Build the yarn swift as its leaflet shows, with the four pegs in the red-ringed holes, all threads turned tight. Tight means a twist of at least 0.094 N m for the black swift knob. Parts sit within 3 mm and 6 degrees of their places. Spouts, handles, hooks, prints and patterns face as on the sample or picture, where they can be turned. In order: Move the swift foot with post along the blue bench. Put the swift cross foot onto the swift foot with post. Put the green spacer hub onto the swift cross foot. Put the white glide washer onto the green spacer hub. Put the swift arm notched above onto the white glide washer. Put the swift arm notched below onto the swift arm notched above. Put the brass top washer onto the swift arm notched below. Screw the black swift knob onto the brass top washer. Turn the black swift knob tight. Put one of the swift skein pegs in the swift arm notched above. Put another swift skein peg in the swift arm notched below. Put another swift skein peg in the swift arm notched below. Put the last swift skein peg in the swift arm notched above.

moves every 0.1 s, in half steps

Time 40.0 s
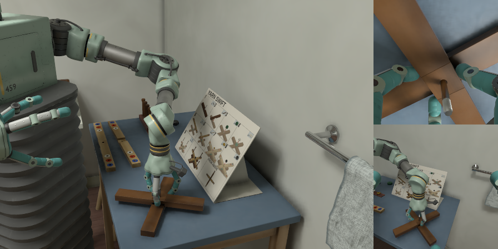C525 R432579417576507564557539428142t500418647i571541647m429541647e353634395 L484668480500600497481497402051t500538647i527484646m475483646e483586549

Lt500503500i504498500m496498500
Lt500508499i509495500m490495500
Lt500505500m490496501
Lt500502500i506497500
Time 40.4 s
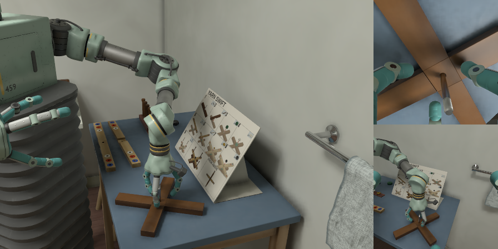C525 R432579417576507564557539428142t500418647i571541647m429541647e353634395 L484668480500600497481497402068t500544647i535479646m465479646e483586549

hold
Lm498499500
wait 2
L499482502t500497500i498502500m503502500
L499460502t500493499i492505499m509505499
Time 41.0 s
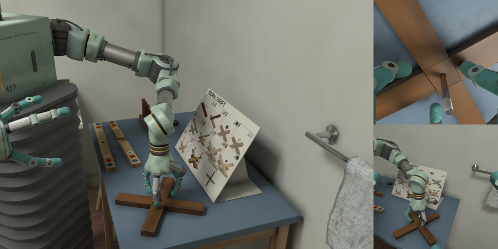C525 R432579417576507564557539428142t500418647i571541647m429541647e353634395 L484667480500600497481497402069t500543647i537479646m463479647e483586549

L499424502t500497500i498501500m503501500
L497398505502500500500m499500500
L498402525513500493500t500502500
L498424550525500485500
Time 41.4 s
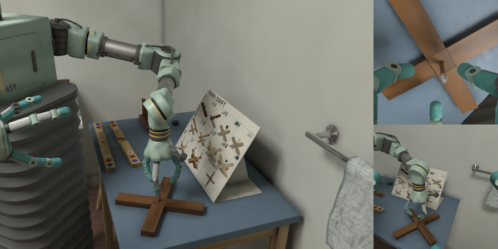C525 R432579417576507564557539428142t500418647i571541647m429541647e353634395 L484654481501600498481499402063t500540647i534480646m466480646e485577550

L496452575534500481500
L493468588538500480500
L488480598539498482500
L479486606540498486500
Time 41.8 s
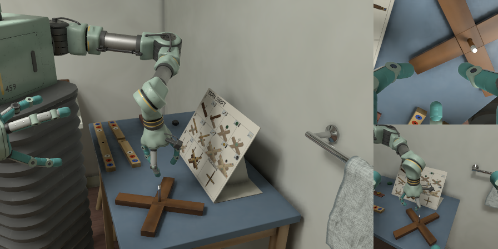C525 R432579417576507564557539428142t500418647i571541647m429541647e353634395 L483647495512598518482520404064t500541646i534480646m465480646e486567550

L471488613539498490500
L466490618536498495500
L459492622533498500500
L453494623530496505500
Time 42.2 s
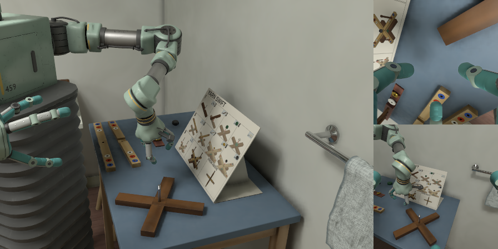C525 R432579417576507564557539428142t500418647i571541647m429541647e353634395 L478646514516591538484540410064t500541646i534480646m465480646e486562553

L447496625525496510500
L445496625520494514500
L443498626515494517500e486504590
L443498626509494520500e477506605
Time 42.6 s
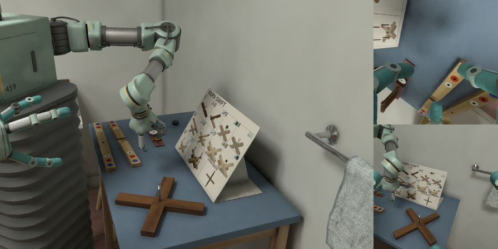C525 R432579417576507564557539428142t500418647i571541647m429541647e353634395 L469645535509587549484550415064t500541646i534480646m465480646e485561564

L445500625506494523500e468508617
L447500625501492527500e455502633
L451502626499492529500
L458502626495492530500
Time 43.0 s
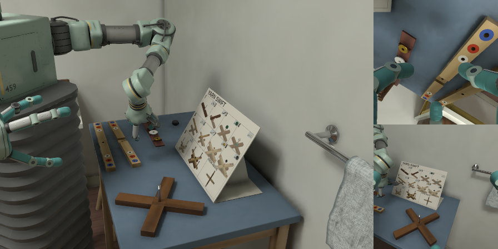C525 R432579417576507564557539428142t500418647i571541647m429541647e353634395 L460645555494586550480549415064t500541646i534480646m465480646e478561586

L469502630493492529500e405502656
L481504631488492526500e382510662
L500506632484492518500e365514654
L521506631481494513500e359512635
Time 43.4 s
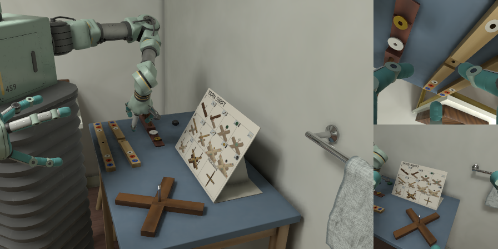C525 R432579417576507564557539428142t500418647i571541647m429541647e353634395 L456646576479587544477540411064t500541646i534480646m465480646e460562612

L546508625479496505500
L568508615479500497500
L588508602479500491500
L601508588478502485500
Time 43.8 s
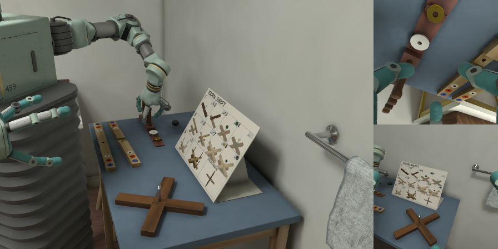C525 R432579417576507564557539428142t500418647i571541647m429541647e353634395 L466648595477592532479528406064t500541646i534480646m465480646e441564627

L608508576479500483500
L614510566479500481500
L616510557477500481500
L618512553477502481500
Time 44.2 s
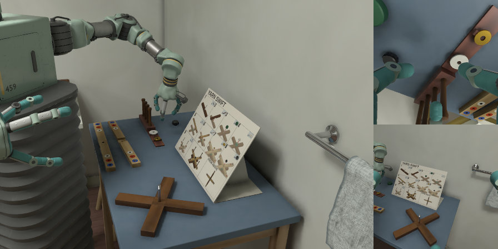C525 R432579417576507564557539428142t500418647i571541647m429541647e353634395 L484651607486597520481517403064t500541646i534480646m465480646e438563628

L619514548475502482500
L617518545475500482500
L606526537477500481500
L588532531479500483500
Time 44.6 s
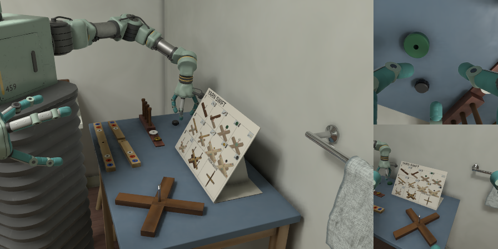C525 R432579417576507564557539428142t500418647i571541647m429541647e353634395 L504655614495600506482505402064t500541646i534480646m465480646e445564624

L558534518
L529532509
L507520502
L498510500
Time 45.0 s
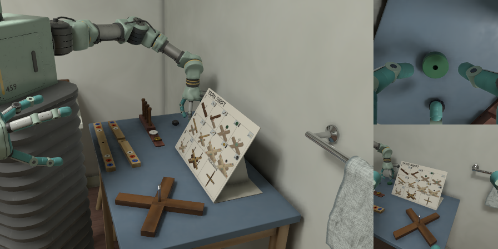C525 R432579417576507564557539428142t500418647i571541647m429541647e353634395 L512660616500600500482500402064t500541646i534480646m465480646e451566620

hold
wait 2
L498496499
hold
L497494497
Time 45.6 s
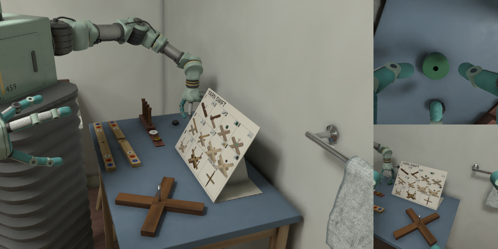C525 R432579417576507564557539428142t500418647i571541647m429541647e353634395 L512661617500600500482500402064t500541646i534480646m465480646e451566620

L497494495
hold
hold
hold
L500510498
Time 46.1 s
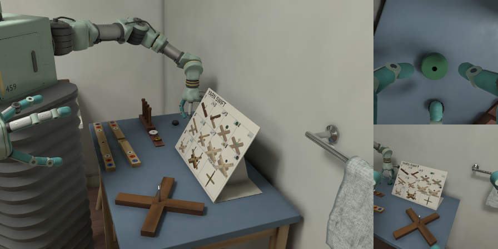C525 R432579417576507564557539428142t500418647i571541647m429541647e353634395 L512661616500600500482500402064t500541646i534480646m465480646e451566620

L502524500
L502542500
L502552500e528518472
L500548498
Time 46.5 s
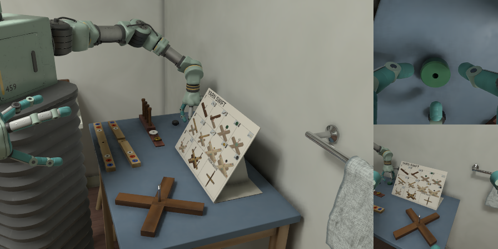C525 R432579417576507564557539428142t500418647i571541647m429541647e353634395 L512667616500600500482500402064t500541646i534480646m465480646e454568617

L500536498
L498520499
hold
hold
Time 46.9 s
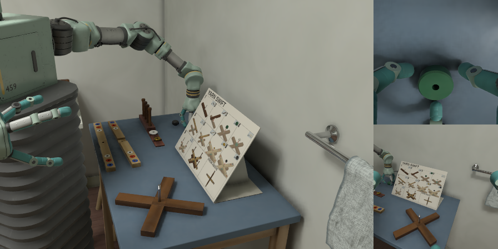C525 R432579417576507564557539428142t500418647i571541647m429541647e353634395 L512672616500600500482500402064t500541646i534480646m465480646e456570615

Lt500496500i497502500m503502500
Lt500488500i490506500m510505500
Lt500488500m510505500
Lt500489500i490506500m510505500
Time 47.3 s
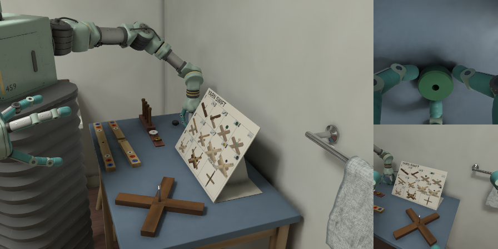C525 R432579417576507564557539428142t500418647i571541647m429541647e353634395 L512672616500600500482500402047t500531647i527484646m472484646e456570615

Lt500498499i497502499m503502499
Lt500494498i492504497m508505497
Lt500489496i486508494m514508494
Lt500487495i485509493m516509493
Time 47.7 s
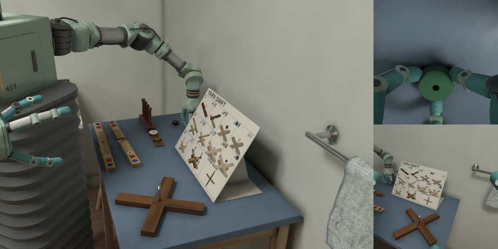C525 R432579417576507564557539428142t500418647i571541647m429541647e353634395 L512672616500600500482500402040t500528646i524486646m475486646e456570615

hold
hold
L498478499t500489496
L492460500
L465440499504498501500
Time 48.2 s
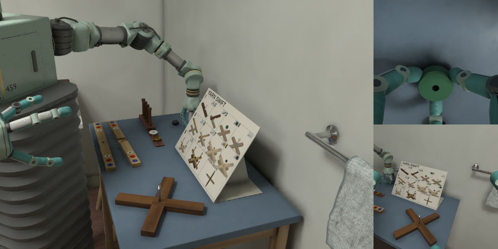C525 R432579417576507564557539428142t500418647i571541647m429541647e353634395 L512670616500600500482500402040t500527646i524486646m475486646e455569616

L431428495507498504500
L402428481515496511500
R496498499 L393432467522496513500
L393440451529494515500
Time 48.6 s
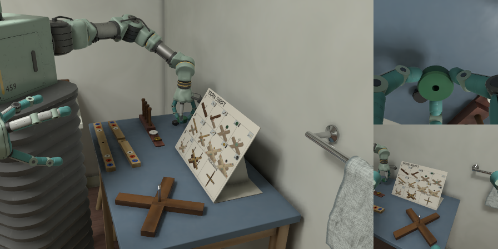C525 R432579417576507564557539428142t500418647i571541647m429541647e353634395 L499659614495600507483506402040t500527646i524486646m475486646e443564625

L400446439531492517500
L407454425534492518500
L414458414535490516500
L422460402534490514500
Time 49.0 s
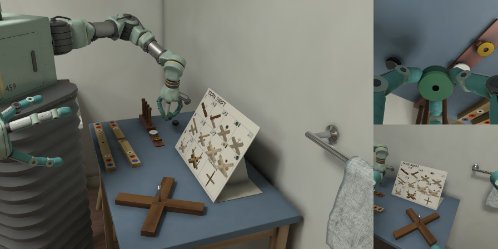C525 R432579417576507564557539428142t500418647i571541647m429541647e353634395 L483651603485596524486522404040t500527646i524486646m475486646e441563626

L429464392535490510500
L440466383534492504500e597492428
L448470375532492496500e609490409
L459472370526492489500
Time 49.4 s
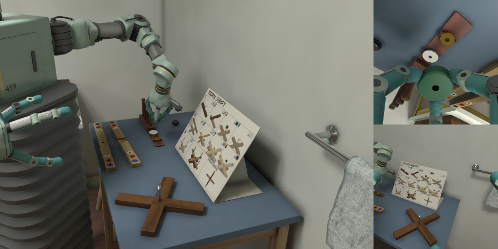C525 R432579417576507564557539428142t500418647i571541647m429541647e353634395 L473646585481589541490540409040t500527646i524486646m475486646e455562616

L469474368522494482500
L476476366517494477500
L485480366512494472500
L493482366505496470500
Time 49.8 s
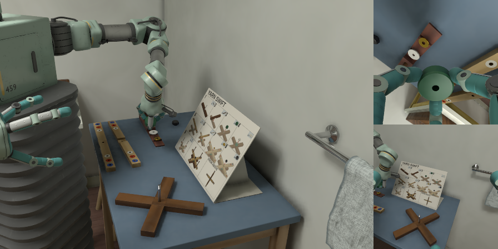C525 R432579417576507564557539428142t500418647i571541647m429541647e353634395 L470642563490585551498551414040t500527646i524486646m475486646e472562597

L497484365502496468500
L503486365498496468500
L506488367496496468500
L512490367491496471500
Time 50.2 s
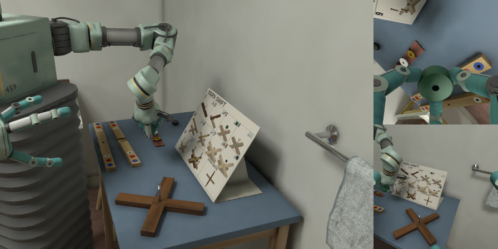C525 R432579417576507564557539428142t500418647i571541647m429541647e353634395 L471640541505585552509551415040t500527646i524486646m475486646e482564574

L514492367485496475500
L518494368478496479500
L519494371473494482500
L522496375467494490500
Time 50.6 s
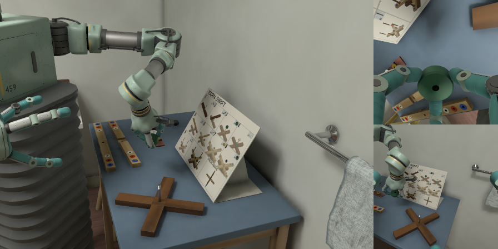C525 R432579417576507564557539428142t500418647i571541647m429541647e353634395 L474639518515589544518541410040t500527646i524486646m475486646e486566556

L523498377464494495500
L524500381461492502500e498536468
L525502386461492508500e496544474
L525506393460492512500e494550483
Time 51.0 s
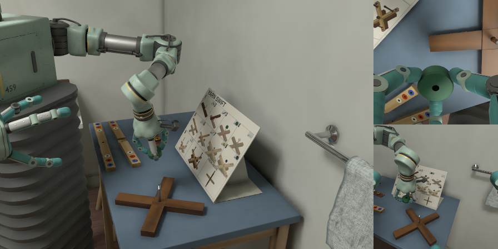C525 R432579417576507564557539428142t500418647i571541647m429541647e353634395 L479640497514596525522522405040t500527646i524486646m475486646e486570550

L524510399461492516500e492552485
L521516410464492519500e491554488
L518520425468494518500e489556490
L510526450477496514500
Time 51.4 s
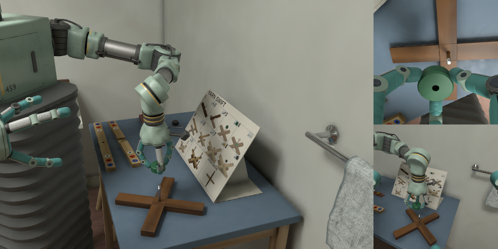C525 R432579417576507564557539428142t500418647i571541647m429541647e353634395 L482643481504600506525504403040t500527646i524486646m475486646e484579548

L504528474
L500520492
L500510500
hold
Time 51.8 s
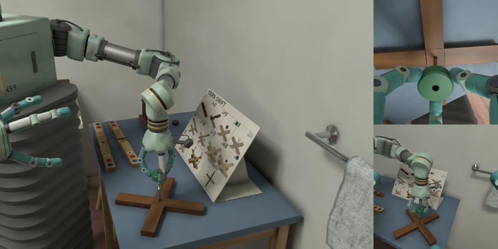C525 R432579417576507564557539428142t500418647i571541647m429541647e353634395 L483647477500600500526500404040t500527646i524486646m475486646e483583548

Li485507494
hold
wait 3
L499498504
hold
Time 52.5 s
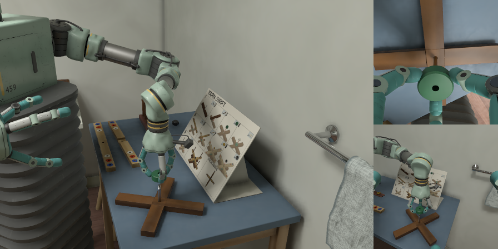C525 R432579417576507564557539428142t500418647i571541647m429541647e353634395 L483647477500600500526500404040t500527646i524486646m475486646e483584548

hold
L499498504
hold
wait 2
L498510500
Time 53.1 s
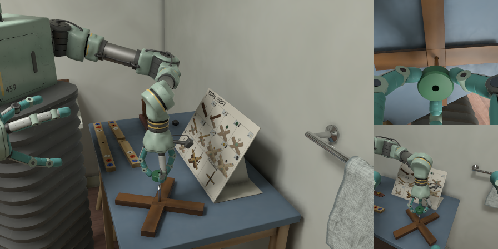C525 R432579417576507564557539428142t500418647i571541647m429541647e353634395 L483647478500600500526500404040t500527646i524486646m475486646e483584548

L498520500
L498528500i486509494
L499526502
L499522502
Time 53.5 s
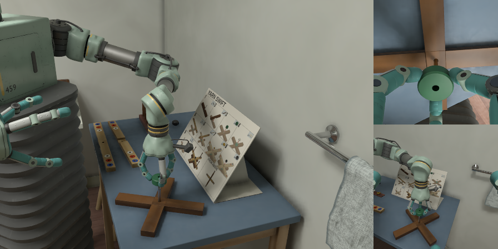C525 R432579417576507564557539428142t500418647i571541647m429541647e353634395 L483651478500600500526500404040t500527646i524486646m475486646e483586548

L499516502
hold
L499504502
hold
